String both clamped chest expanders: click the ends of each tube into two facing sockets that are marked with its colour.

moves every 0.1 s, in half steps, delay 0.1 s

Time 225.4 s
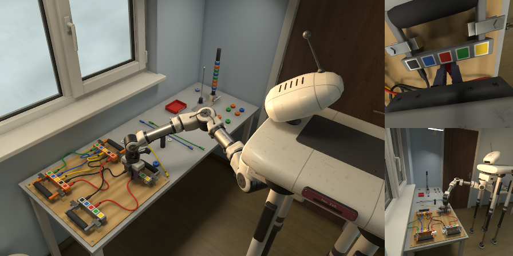C537 R450783510501600499580499440012e533697530

R497498497
R497498497500500502500
R500500500500500500500 B500500500
R499500498
hold
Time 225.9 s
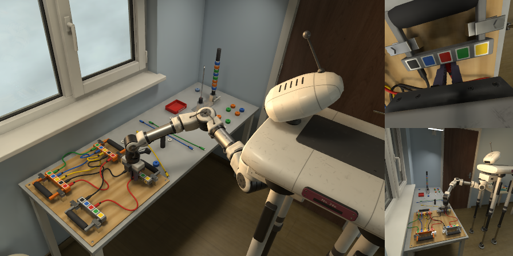C537 R450783510500600500580500440012e533696530

hold
R500500500
hold
hold
hold
R500500500500500500510
R500500500500500500509
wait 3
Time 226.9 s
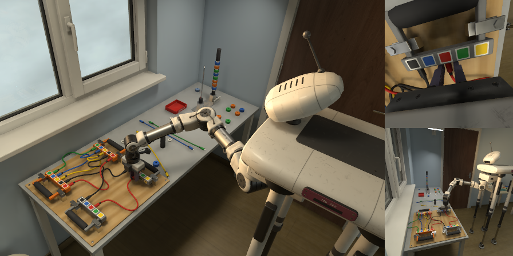C537 R450783510500600500580500440021e533696530

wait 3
R497474497
R499448496498498501503
R521428507498484501500
R552432524500468500500
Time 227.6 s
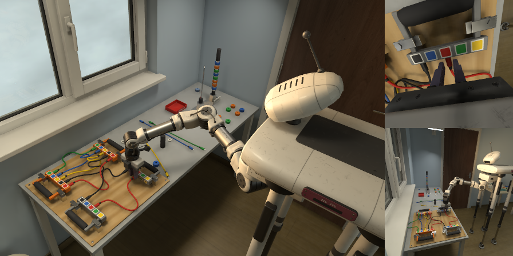C537 R450776510500600499581500441021e534694530

R577454540500452498500
R590482548500442500500
R597500551499438498500
R597500551499438498500
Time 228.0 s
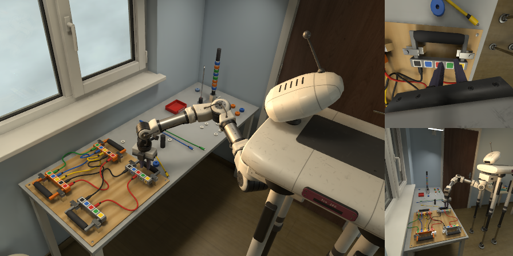C537 R468769519500600500597500477024e554687536

R595500551500440498500
R591504548500440500500
R577522540500440500500
R555542529498442500500
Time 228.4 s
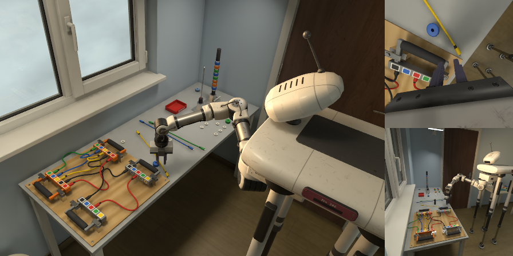C537 R486770529499600500598500519024e572687539

R529552515499452498500
R511546505500466498500
R502528500502482500500
hold
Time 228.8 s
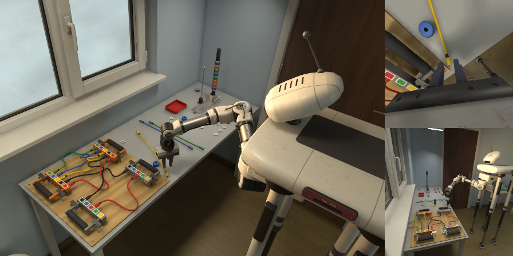C537 R490778531500600500591500542024e575692540

R500502500500500500500
hold
hold
hold
hold
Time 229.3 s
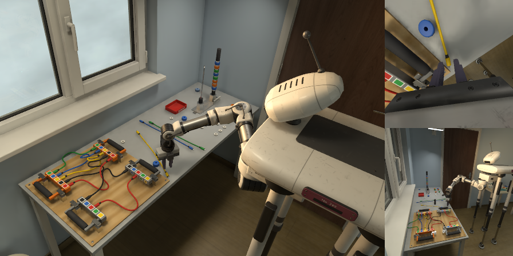C537 R490779531500600500590500543024e575692540

hold
R503504497497500505500
R504512493493502511500
R505526487492502519500
R504536484491504522500
R503542488492502517500
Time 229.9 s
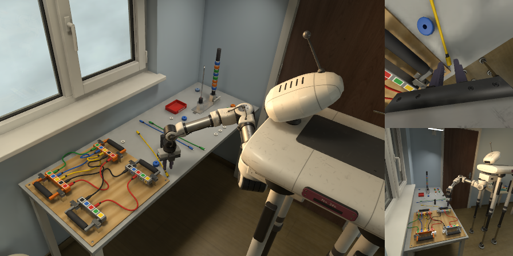C537 R490782529491600496590510542024e582697541

R503540497
R500526500
hold
R500502500
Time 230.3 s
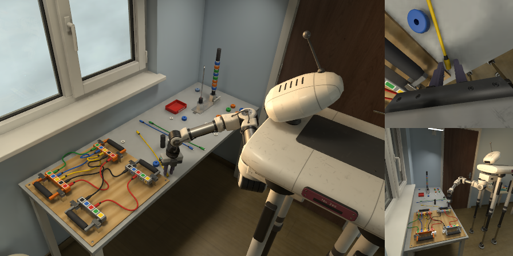C537 R490788528486599493590516541024e584701541

hold
hold
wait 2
R500502500
R500506500
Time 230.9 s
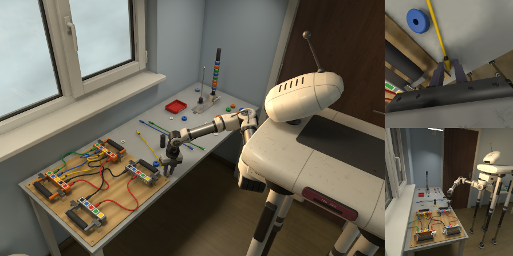C537 R491789528486599493590516541024e584701541

R500508500
R500508500
R500508500
R500510500
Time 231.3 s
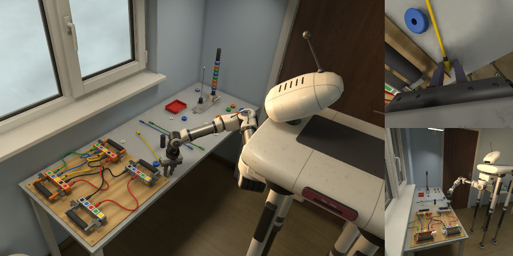C537 R491790528486599493590516541024e583702541

R500500500
hold
hold
hold
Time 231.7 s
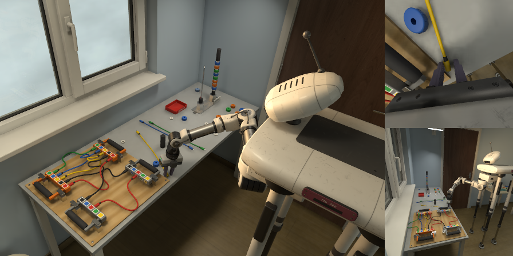C537 R491790528486599493590515541024e583702541

hold
hold
R503500503
R509500504
R513500507
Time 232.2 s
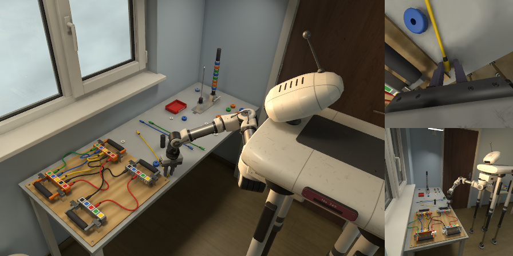C537 R491790528486599493590516541024e583702541

R513500505
R507500504
hold
hold
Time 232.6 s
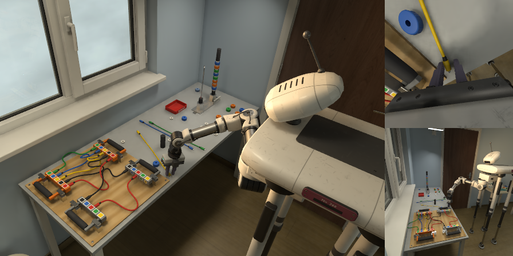C537 R493790529486599493590516541024e586702541

hold
hold
R500502500503500497500
R500504500504500491500
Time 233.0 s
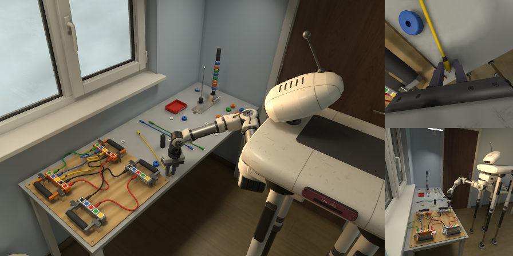C537 R493790529486599493590516541024e586702541

R500506500508500485500
R500508498508502483500
R500508498508502485500
R500508498505500489500
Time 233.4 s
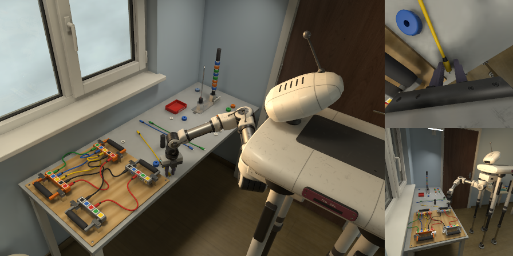C537 R493791529496600499591505541024e580699541

R500508498504500493500
hold
hold
R502506500498500500476
